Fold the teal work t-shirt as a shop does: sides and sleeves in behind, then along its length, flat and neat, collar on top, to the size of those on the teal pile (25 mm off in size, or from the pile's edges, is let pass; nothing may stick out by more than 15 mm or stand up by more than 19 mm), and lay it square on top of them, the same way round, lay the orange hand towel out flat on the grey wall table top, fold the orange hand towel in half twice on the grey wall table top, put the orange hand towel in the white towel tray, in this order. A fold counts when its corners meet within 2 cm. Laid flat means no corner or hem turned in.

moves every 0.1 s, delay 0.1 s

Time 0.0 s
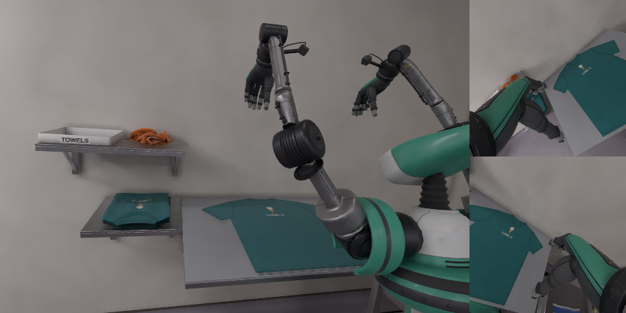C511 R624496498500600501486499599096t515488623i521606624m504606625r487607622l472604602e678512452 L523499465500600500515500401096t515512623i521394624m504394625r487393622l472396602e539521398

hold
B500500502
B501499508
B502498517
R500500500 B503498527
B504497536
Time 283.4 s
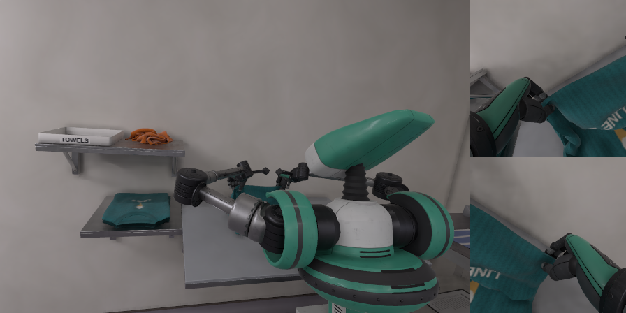C511 R566600564486593535481463591003t515541623i522559626m504560625r487554623l473555609e659567498 L512601552500592538524537410000t519457623i516440626m504445625r487450622l473448609e472565440

R497518517501500501500 L496517517
R496517517502500501500 L497517518502500500500
R497517517 L496517518
R496517517502501500500 L497517517
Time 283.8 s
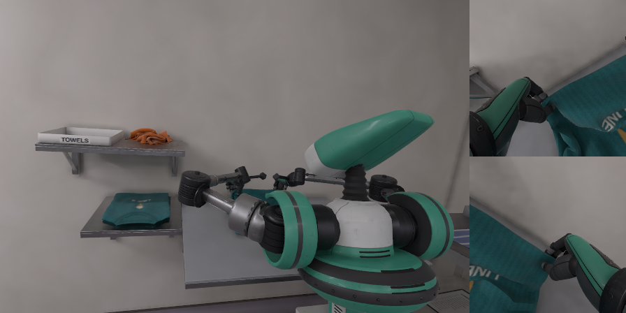C511 R564606571485592537482461590003t515541623i522559626m504560625r487554623l473555609e655570500 L511608559500592540524539411000t519457623i516440626m504445625r487450622l473448609e474568444

R497516517 L497516517502499500500e509505512
R497517517502500500500 L497517517
R497516517 L497516517502500501500
R497517517502500501500 L496516517
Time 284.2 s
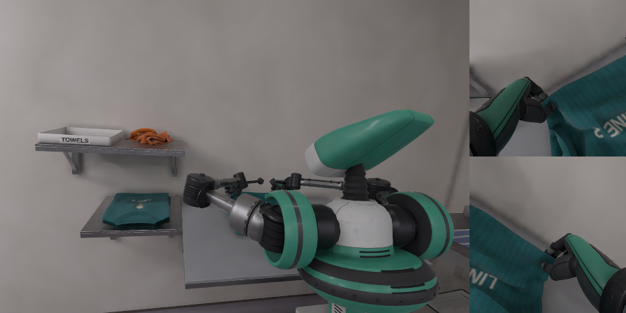C511 R562613579486591539482459590003t515541623i522559626m504560625r487554623l473555609e651574500 L509615566500591542525541412000t519457623i516440626m504445625r487450622l473448609e477571449

R496515516 L497515516502500500500
R497513513 L497513514
R498509511502500500500 L498511511
R499506507e494502500 L499506507
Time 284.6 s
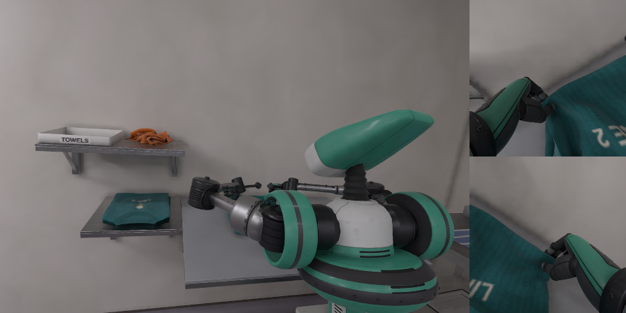C511 R561620585485591540482458589003t515541623i522559626m504560625r487554623l473555609e646578501 L508622573499590543524542413000t519457623i516440626m504445625r487450622l473448609e481575454

R499504504e495500500 L499504504501499501500
R499501502e498499500
L500500501501500500500
hold
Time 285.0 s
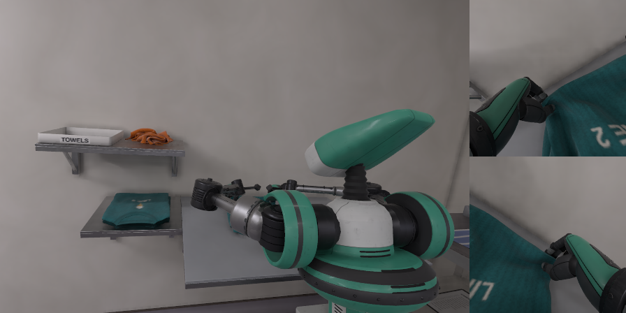C511 R560622588485590541482457588003t515541623i522559626m504560625r487554623l473555609e644579501 L507624575498590544524543413000t519457623i516440626m504445625r487450622l473448609e483576455

L500499500
hold
hold
hold
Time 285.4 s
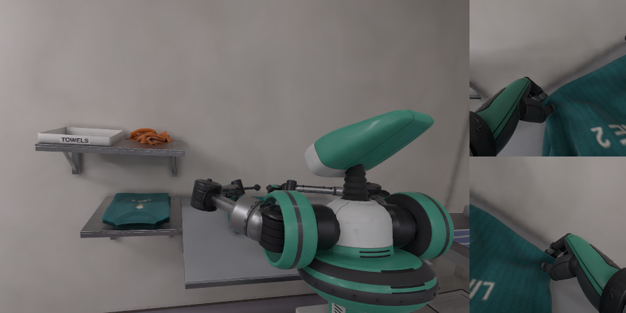C511 R560622588485590541482457588003t515541623i522559626m504560625r487554623l473555609e644579501 L507624575499590544524543413000t519457623i516440626m504445625r487450622l473448609e482576455

Rr500498499 Lt500473486i504521492
Rt503522490i498484494m501491497r500499499l500501500 Lt499480491i504518494m501507497r500499500l500498500
Rt501506498i499493498m500496499r500503499l499505500 Lt497495498i504510497m501501499r500494500l500495500
Rt500492501i499502499m500502500r500507499l500506500 Lt495510501i503499499m500494500r500493500l500491500
R501499500t500491501i500503499r501508499l500506500 L500499500t494511501i502498499m500494500r500493499l500493500
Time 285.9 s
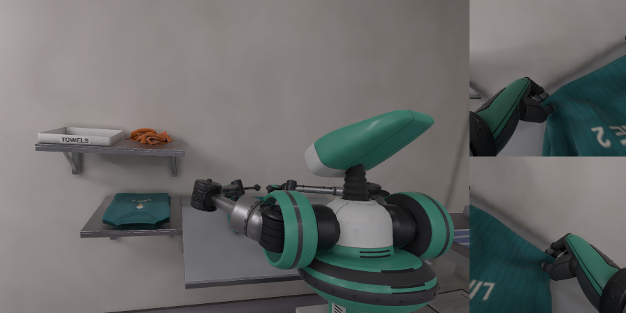C511 R560622588485590541482457588004t515541623i521559626m504560626r487555622l473556609e644579501 L507624575499590544524543413001t521458623i519440626m504444626r487448622l473446609e482576455

Rt500491501m500503499l500506500 Lt494510500i502498499m500494499r500493500l500494500
Rt500494501i500502500r500502500 Lt496507500m500497500l500495500
Rt500498500m500501500 Lt499501500i500499500m500499500
Rt500498500i500502500m500502500r500502500l500503500 Lt501502500i499496500m500498500r500495500l500494500
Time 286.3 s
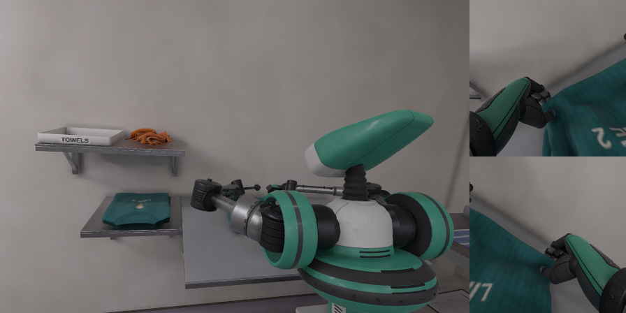C511 R560622588485590541482457588017t515531625i521562625m504562625r488563621l472564609e644579501 L507624576499590544524543413017t514470624i522438625m504437625r487439622l473438609e482576455

R500499500t500494500i500507500m500507500r500507500l500508500 Lt501505500i499493500m500494500r500492500l500492500
R500498500t500498500i500502500m500502500r500503500l500503500 L500498499t501502500i500497500m500497500r500496500l500496500
R500497499t500494500i500506500m500506500r500507500l500506500 L500497499t500507500i500494500m500493500r500493500l500494500
R500494499499501500500t500498500i500502500m500501500r500502500l500501500 L500494499499500501500t500503500i500498500m500498500r500497500l500498500
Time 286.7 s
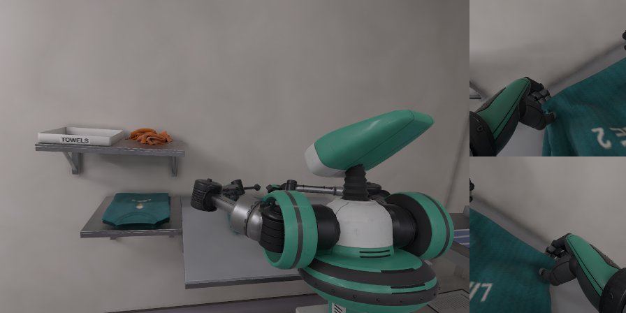C511 R560622588485590541482457588025t515527625i521567625m504567625r487567621l472570609e644579501 L507624575499590544524543413026t515473624i521433625m504433625r487432622l473430609e482576455

R500482498496503498500t500493500i500507500m500507500r500507500l500507500 L500484497497500503500t500508500i500492500m500492500r500492500l500492500
R500470496493505496500t500499500i500501500m500501500r500501500l500502500 L500473495494500504500t500502500i500498500m500498500r500498500l500498500e502478501
R500466492491506494500t500494500i500506500m500506500r500506500l500506500 L500467492492500505500t500507500i500493500m500493500r500494500l500493500e502474499
R501472489490507494500t500498500i500501500m500502500r500501500l500501500 L500468489491500505500t500502500i500498500m500498500r500498500l500498500e502476498
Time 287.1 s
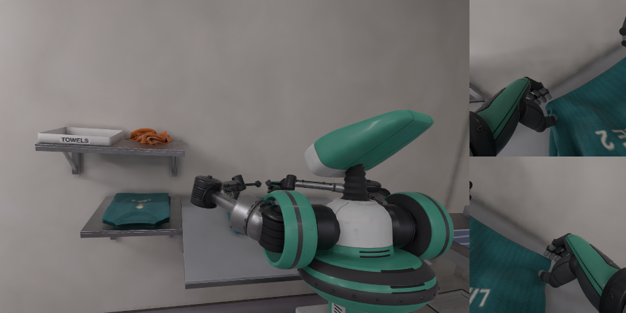C511 R561616587489592537485461591035t515522625i521572625m504572625r487572622l472574609e642575501 L507618574496591541523541412037t515479624i521427625m504427625r487426622l473424610e482572455

R502483486491508496500t500493500i500507500m500507500r500507500l500507500 L499475487492501503500t500508500i500493500m500493500r500493500l500493500e498483495
R504493483492510497500t500498500i500501500m500501500r500501500l500501500 L497482486494501501500t500502500i500498500m500498500r500498500l500498500e495488493
R505499477493512498500t500494500i500506500m500506500r500506500l500506500 L496488483494501499500t500507500i500493500m500493500r500493500l500494500e492493491
R506498473493514499500t500491500i500509500m500508500r500508500l500508500 L496487481495501499500t501507500i500493500m500494500r500493500l500494500e490491487
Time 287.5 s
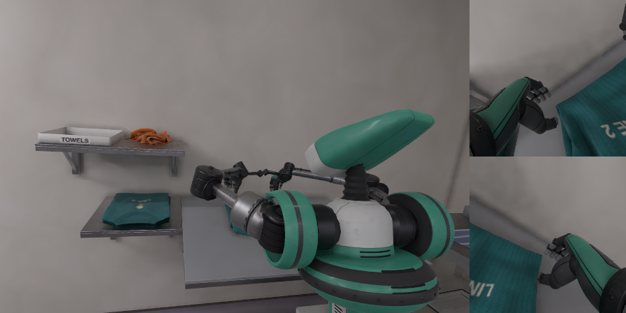C511 R562609581498597526493474596044t515517625i521576625m504576625r487577622l472579609e638569501 L506608569492595531521532407048t514485624i521422625m504421625r487421622l473419610e482565453

R508499468494515500500 L495489477495501499500r500494500
R509499465494516501500t501500500i499500500m501500500r500501500l501500500 L495490476495501499500t500501500i500499500m500499500r500499500l500500499
R510499462494517501500t501498500i500502500m500502500r500502500l501501500e505493499 L495491475495501499500t500501500i500499500m500499500r500499500l500499500
R510499460494517501500m500502500r500502500e504493499 L495491474495501499500m500499500
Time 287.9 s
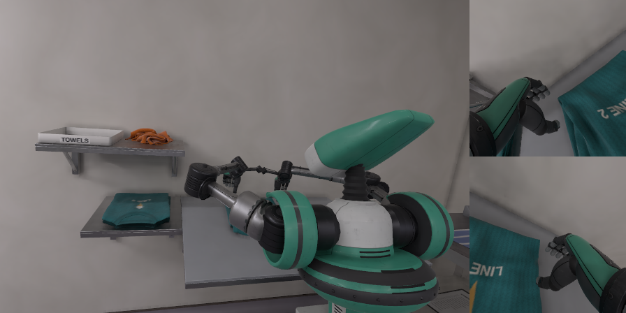C511 R565608569502598518513482598059t515510625i521584625m504583625r487584622l472586610e639568500 L505604560495597524520525405060t515491624i521416625m504416625r487415622l473414610e477562447

R510499460494517501500e504495499 L495491472495501499500l500498500
R510499460495516501500i500501500e506498499 L495491472496501499500
R510500462495514501500e505500500 L496492472496501499500l500499499
R509500464496513502500e505500500 L496492473496501500500l500500499
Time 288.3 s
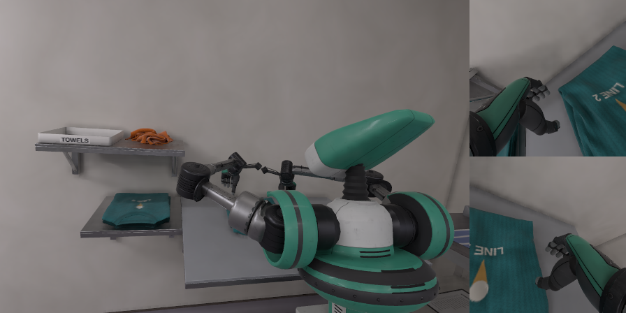C511 R570608552503599510535490593061t515509625i521585625m504585625r487586622l473587610e641566500 L503601549496598519519519404061t515491624i521415625m504415625r487414622l472412610e473560440

R508501467496511502500e506495499 L496492474496502500500
R507502469497509501500e505490498 L496492475497502500500
R506506471497507501500e505485497 L497492474497502499500
R505512472497506501500e503485497 L497492474497501499500l500500501
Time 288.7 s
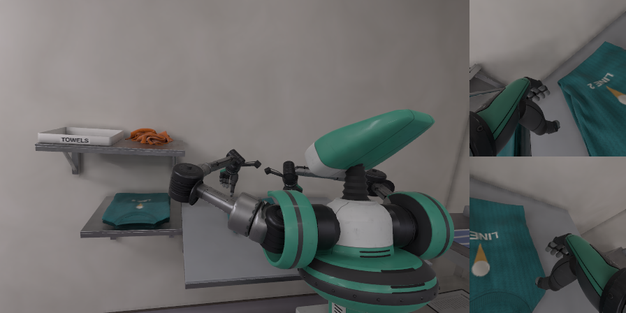C511 R573609539501600505549495587062t515509625i521585625m504585625r487586622l473587610e644564500 L502598538497599515517515403061t515491624i521415625m504415625r487414622l472413609e469560432

R504516474497506501500e500485497 L497493474497502500500
R504518476498505501500e498483496 L498493475497502500500
R503517480498504501500e499485496 L498494479498502500500
R503513484499503501500e499489497 L499494483
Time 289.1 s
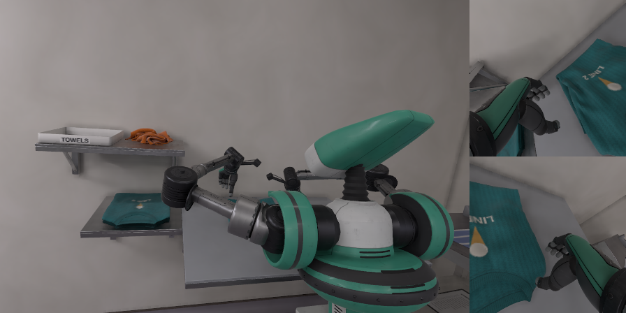C511 R575615528500600502556499583062t515509625i521585625m504585625r487586622l473587610e645558499 L502595527498599511514511402061t515491624i521415625m504415625r487414622l472412610e465561424

R502510489499502500500e498493498 L500497488499501500500
R501507493e498499500 L500498492
R500502497e499500500
hold
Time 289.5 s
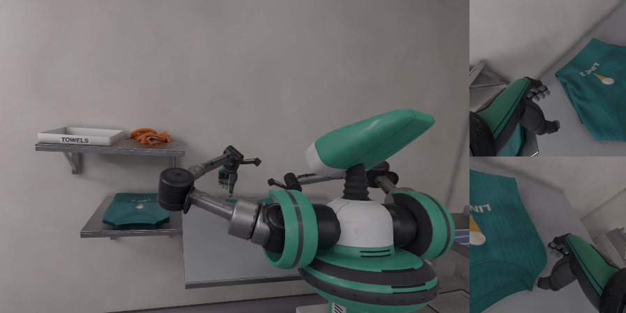C511 R576619523499600501559500581062t515509625i521585625m504585625r487586622l473587610e644554498 L502593522498599511513511401061t515491624i521415625m504415625r487414622l472412610e464561420

L500499500
hold
hold
hold
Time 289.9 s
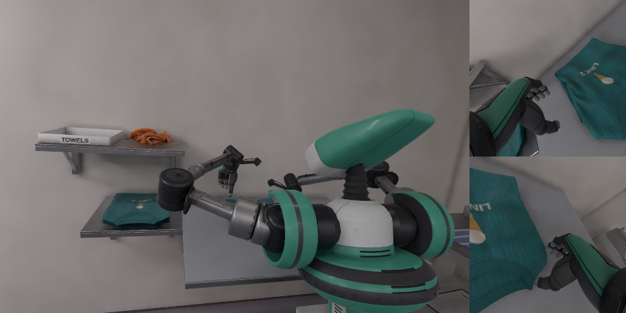C511 R576620523500600500559500581062t515509625i521585625m504585625r487586622l473587610e644555498 L501593522498599510513510401061t515491624i521415625m504415625r487414622l472412610e464561420

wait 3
R501505500500502500500
R501511500500503500500r500499500l500499500
R501517500500505500500t500504500i500498500m500499500
R501520500500506500500t500501500m500498500r500498500
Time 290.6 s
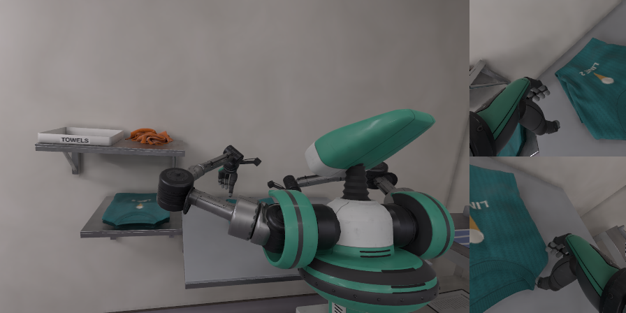C511 R576623523500600500561500579062t515509625i521585625m504585625r487585622l473587610e643556498 L501593522498599510513510401061t515491624i521415625m504415625r487414622l472412610e464561420

R502519500500505500500t500503500m500499500
R501514499500504500500t500499500m500499500
R501508499
hold
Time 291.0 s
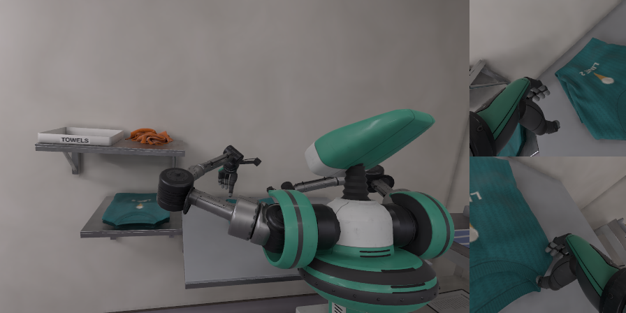C511 R576629523500600500566500575058t515511625i521583625m504584625r487584622l473586610e642560499 L501593522498599510513510401061t515491624i521415625m504415625r487414622l472412610e464561420

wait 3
R500500500
R500501500
R500502500
R500502500
R500502500
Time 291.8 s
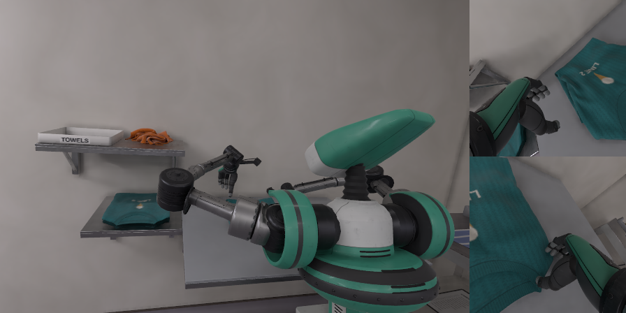C511 R577630523500600500566500575059t515510625i521583625m504584625r487584622l473586610e641561499 L501593522498599510513510401061t515491624i521415625m504415625r487414622l472412610e464561420

R500502499
R500502499
L500500501
R500503500
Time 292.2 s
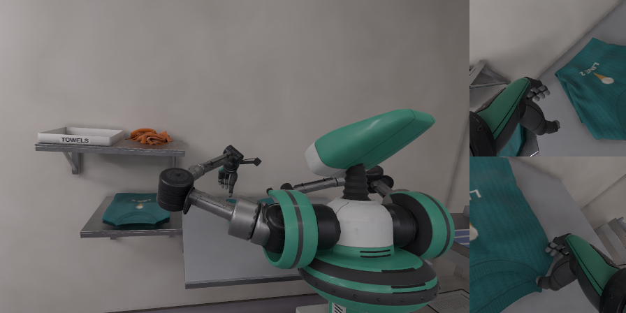C511 R576630523500600500566500575059t515510625i521584625m504583625r487584622l473586610e641561499 L501593522498599510513510401061t515491624i521415625m504415625r487414622l472412610e464561420

hold
Rt500503500i500497500m500497500r500497500l500497500
Rt500508499i500495500m500498500r500494500l500494500
Rt501518498i500490500m500495500l500494500
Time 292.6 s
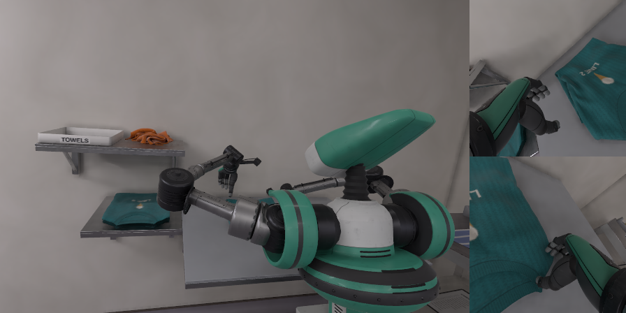C511 R576631523500600501566499575057t515511625i521583625m504582625r487582622l473584610e641561499 L501593522498599510513510401061t515491624i521415625m504415625r487414622l472412610e464561420

Rt501523496i500486499m500493499r500495500l500495500
Rt501521496i500485498m500491499r500495500l500495500
Rt500511498i500488498m500492499r500492500l500493500
Rt499486503i500502501m500500501r500499500l500499500
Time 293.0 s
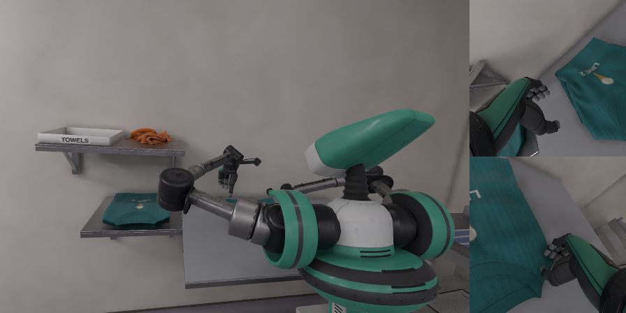C511 R577631523500600501566499575022t516535621i521571624m504574624r487576622l473577610e641561499 L501593522498599510513510401061t515491624i521415625m504415625r487414622l472412610e464561420

Ri500506502r500501500
R500500500500500500500i500508502m500504502
Ri500507501m500503501
Ri500506501
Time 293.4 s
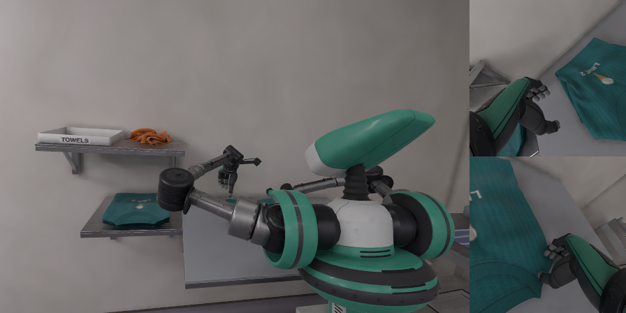C511 R576630523500600501566499575039t515520624i521573625m504575626r487575622l473577610e641561499 L501593522498599510513510401061t515491624i521415625m504415625r487414622l472412610e464561420

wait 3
Ri500503500m500499500
Rt500501500i500502500m500498500r500499500l500499500
Ri500501500
R501503500
Rm500499499
Ri500501500m500499499
hold
R500503500i501500500
hold
Rt500502500i500499500m500499500r500498500
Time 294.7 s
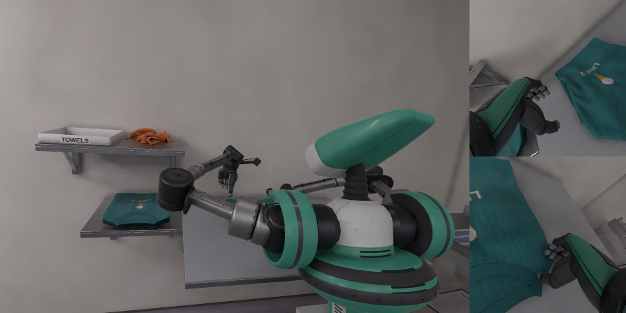C511 R576631523500600501566499575040t515520624i521575625m504574625r487574622l473576610e641561499 L501593522498599510513510401061t515491624i521415625m504415625r487414622l472412610e464561420

R500503500t500504499r500495500l500495500
R500504500t500511498i500495499m500498500
Rt501518496i500491499m500496499
Rt501519495i500489498m500495499r500498500
Rt502520494i499487498m500493499r500498500l500497500
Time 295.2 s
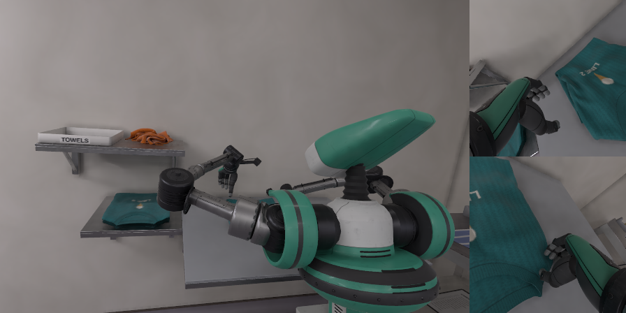C511 R577631523500600501567499575027t515530623i521572625m504571625r487569622l473571610e641561499 L501593522498599510513510401061t515491624i521415625m504415625r487414622l472412610e464561420

Ri499489498m500494499r500496500l500496500
Ri500492499m500495500r500496500l500495500
Rt500502500i500494499m500496500r500495500l500495500
Rt499500501r500495500l500495500
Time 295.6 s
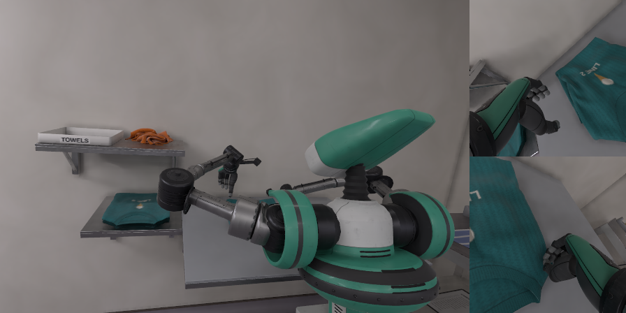C511 R576631523500600501566499575000t517548617i520560623m504563623r487566622l472568610e641561499 L501593522498599510513510401061t515491624i521415625m504415625r487414622l472412610e464561420

R500503499t499498502i500497500r500496500
Rt499496503i500499501m500500501r500496500l500497500
Rt499493503i500501501
Rt499493503i500502501r500498500l500497500
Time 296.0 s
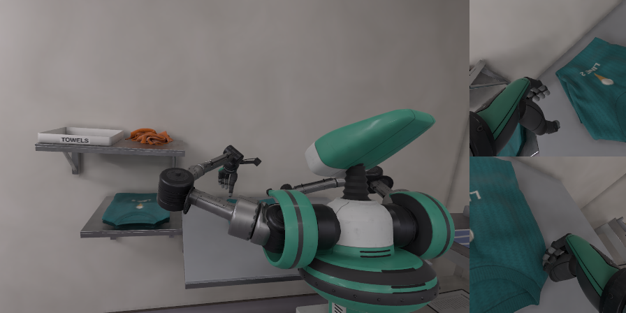C511 R577631523500600501567499575000t516545620i521558623m504561624r487560622l472562610e641561499 L501593522498599510513510401061t515491624i521415625m504415625r487414622l472412610e464561420

R500504500t499494502m500500501r500498500
hold
Rt500499501i500501501
R500503499t501506498i500498500m500499500
Rt502514495i500494499m500496499
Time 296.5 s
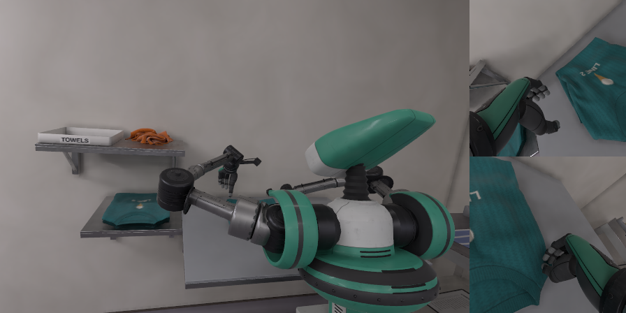C511 R577631523500600501567499575005t515540622i521558623m504560624r487558622l472560610e641561499 L501593522498599510513510401061t515491624i521415625m504415625r487414622l472412610e464561420

Rt503523489i500488496m500493497r500499500l500499500
Ri500488496
Rt503517491i499488495m500495498r500498500l500498500
Ri499487495r500498500
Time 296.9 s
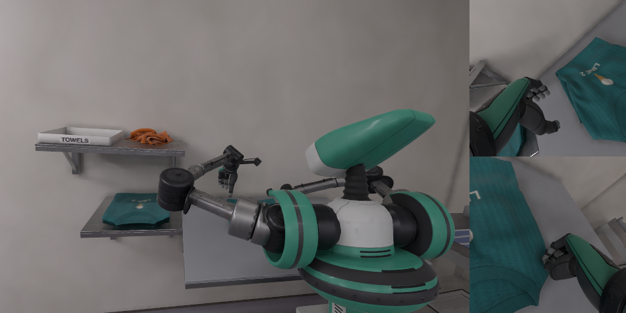C511 R577631523500600501567499575000t516550619i521557624m504554622r488557622l472559610e641561499 L501593522498599510513510401061t515491624i521415625m504415625r487414622l472412610e464561420

Rt503515492l500498500
R500500500500500500500t500490506i500501502m500501503r500496500l500495500
Rt500491506i500500502m500500503r500495500l500494500
Rt500493504i500499501m500499502r500495500l501494499
Rt500500502i500497501m500496501r500494500l501495499
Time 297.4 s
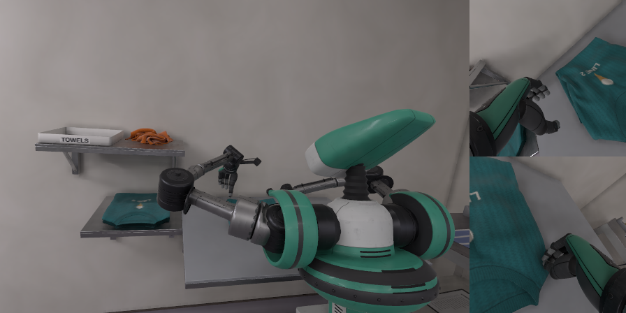C511 R577631523500600501567499575000t515544623i521556625m504554625r487553622l472554610e641561499 L501593522498599510513510401061t515491624i521415625m504415625r487414622l472412610e464561420

Rt500504500i500496500m500495500
R500501500i500496500m500495500
R500499500t500504499i500494499m500495499
R499495500t500499500i500499500m500503500r500507500l500505500
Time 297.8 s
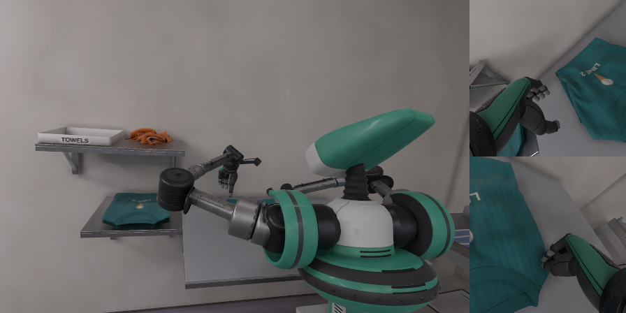C511 R577630523500600502567499575000t515543625i521554626m504550626r487547622l473549609e641561499 L501593522498599510513510401061t515491624i521415625m504415625r487414622l472412610e464561420

R497492499t500491499i500506499m500511501r500509500l499512501
R495490497500500499500t500499499i499501499m500503499r500505500l499505500
R493492494501500498500t500494499i500505499m500505499r500507500l500506500e489492498
R491495492502500498500t500498500i500501500m501501499r500504500e486492498
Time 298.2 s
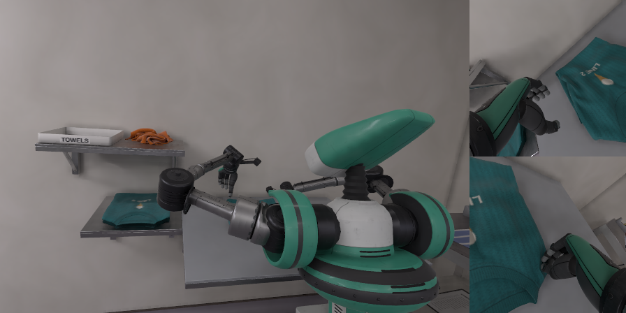C511 R576628523500600501567499575003t515538624i521556625m503556626r487554622l472557609e640560499 L501593522498599510513510401061t515491624i521415625m504415625r487414622l472412610e464561420

R491499493502500498500t500492500i500507500m501508500r500508500l501507500e485494498
R493502494502500498500t500497500i500502500m500503500r500503500l500504500
R495502497t500493500i500507500m500507500r500507500l500508500
R498505498t500489500i500510500m500510500r500509500l500510500
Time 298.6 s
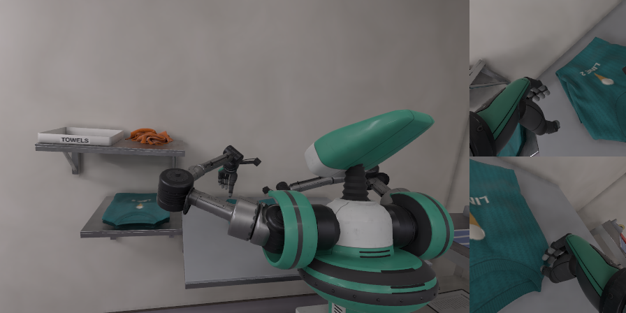C511 R572627520503600504567495575012t515533624i521560625m504561625r487561622l473562609e635557498 L501593522498599510513510401061t515491624i521415625m504415625r487414622l472412610e464561420

R500504500t500484500i500516500m500514500r500515500l499515500
R501504500t500482500i500518500m500518500r500517500l500514500
Rt500485500i500515500m500515500l501513500
Rr500510500
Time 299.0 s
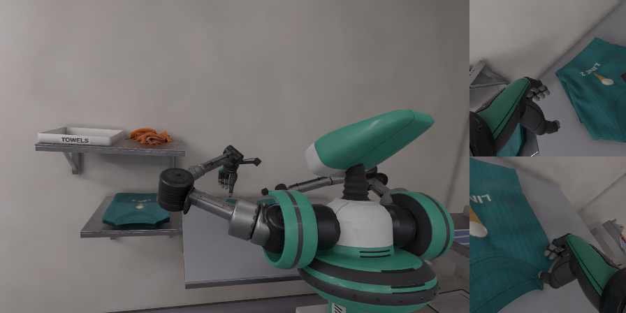C511 R572629520504600504566494575042t515519624i521575625m504575625r487575622l472577609e634558498 L501593522498599510513510401061t515491624i521415625m504415625r487414622l472412610e464561420

hold
Rl500503500
hold
R500501500
R500502500
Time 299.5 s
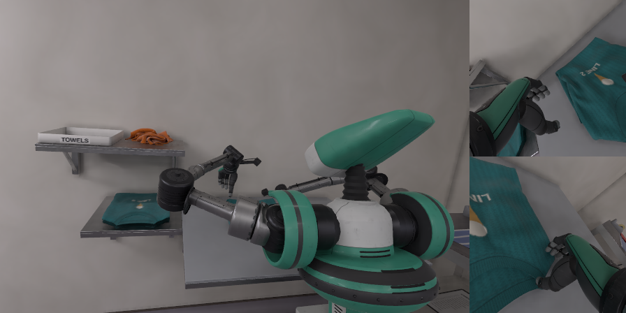C511 R572629520504600504566494575060t515509624i521584625m504584625r487585622l473587609e634558498 L501593522498599510513510401061t515491624i521415625m504415625r487414622l472412610e464561420

R500503500
R500503500
R500504500
R500504500
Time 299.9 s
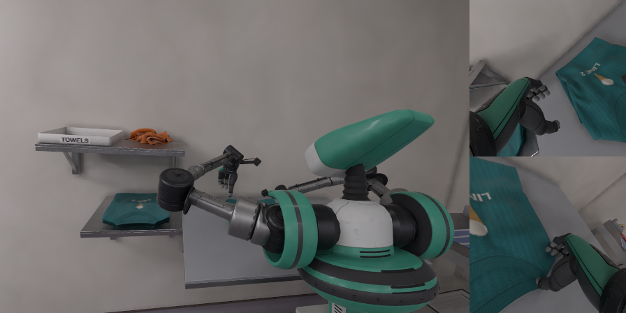C511 R572630520504600504566494575060t515509624i521584625m504584625r487585622l473587609e634559499 L501593522498599510513510401061t515491624i521415625m504415625r487414622l472412610e464561420

R501504500
R501504500
hold
Rt501500500
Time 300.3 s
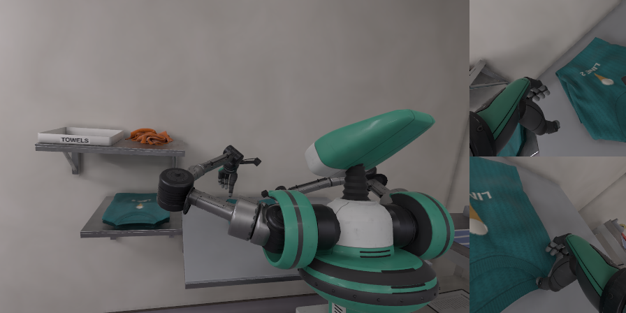C511 R572631520503600505566494575061t514509624i521585625m504584625r487585622l473587609e634560499 L501593522498599510513510401061t515491624i521415625m504415625r487414622l472412610e464561420

hold
hold
Ri499499501
hold
hold
R501503499
Rt501501500
hold
Rt501501501
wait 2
Ri500499499
Rt501500500i500501500r500498500l500498500
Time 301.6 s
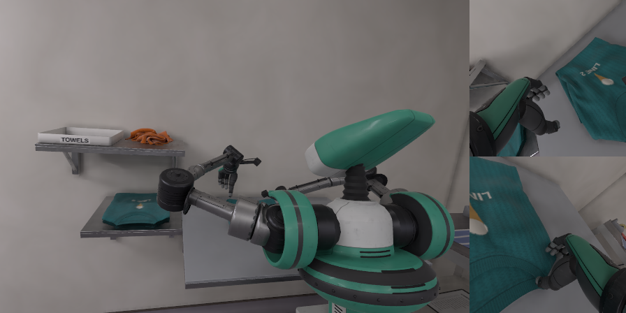C511 R572631520503600505566494575060t515510625i521584625m504584625r487585622l473587609e634559499 L501593522498599510513510401061t515491624i521415625m504415625r487414622l472412610e464561420

Rt500504499i500499499m500499500r500495500l500495500
Rt500509499i500497500m500497500
Rt500511499i500495500m500496500l500497500
Rt501518498i500489500m500493500r500496500l500497500
Rt501517497i500487499m500492499r500495500l500496500
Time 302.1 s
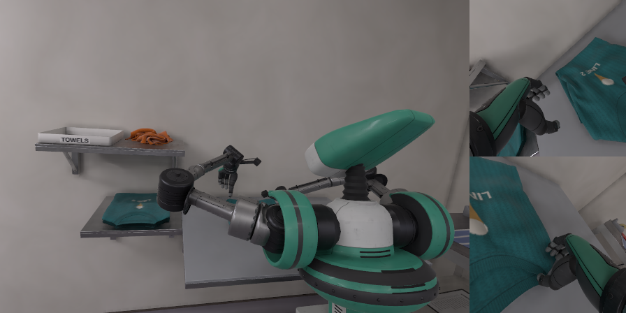C511 R572631520503600505566494575050t515518624i521583625m504581625r487580622l473582609e634560499 L501593522498599510513510401061t515491624i521415625m504415625r487414622l472412610e464561420

R500503500t501513498i500487499m500492499r500494500l500494500
Rt500506499i500490499m500494499r500493500l500493500
Rt500500501i500494500m500496500r500493500l500493500
Rt499498501m500497501r500494500l500494500
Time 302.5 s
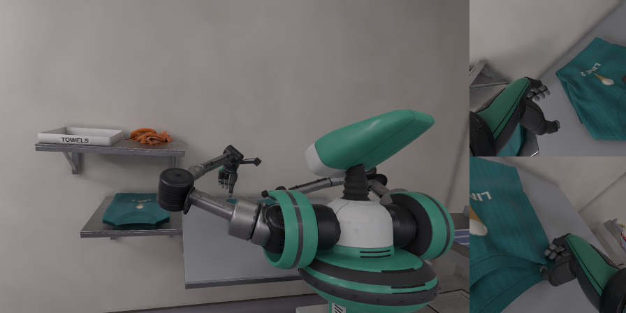C511 R572631520504600505567494574025t516532622i521573625m504572624r487572622l473574609e634560499 L501593522498599510513510401061t515491624i521415625m504415625r487414622l472412610e464561420

R500504499t499497501m500497501r500496500l500495500
Rt500499500i500495500m500497500r500497500
Rt500506499i500492499m500496499r500497500l500497500
Rt501509498i500491499m500496499
Rt502518494i499487497m500494498r500498500l500498500
